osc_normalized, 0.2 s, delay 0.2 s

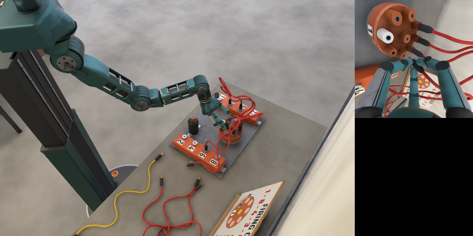R 648 -16 163, 55 -50 -67, 32 -62 72, 13, tips 0 -13 153, 14 8 151, -14 8 152. Base. Camera 455 -794 1180, -2 64 -77, 100 -6 -8

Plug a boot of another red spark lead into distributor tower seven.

[-0.005, -0.002, -0.023, -0.048, 0.075, 0.074, 1.00, 0.000, 0.000, 0.000, 0.000, 0.000, 0.000, 0.000, 0.000, 0.000, 0.000, 0.000, 0.000]
